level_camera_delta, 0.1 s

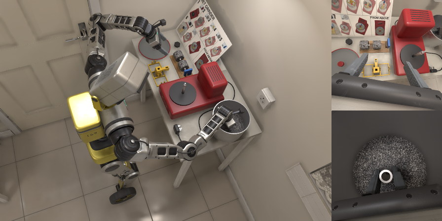R 468 1439 683, 36 92 19, 46 0 -89, 27. L 84 1187 1002, 61 79 7, 11 0 -99, 89. Base. Camera 1491, 7 89 46, 100 -7 0

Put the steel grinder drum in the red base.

R499492499500499500490 L498514501500497501500 B500500500
